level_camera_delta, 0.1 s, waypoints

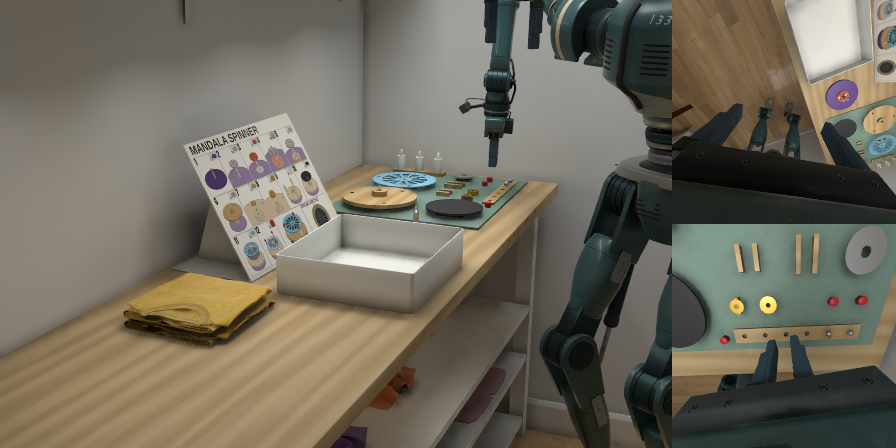R 409 569 2557, -2 100 1, 22 -1 97, 19. L 327 189 1892, 0 100 0, -52 0 86, 110. Base. Camera 668, 0 28 96, 100 0 0

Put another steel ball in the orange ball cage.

R550525575500514499500 L500501500 B500500500
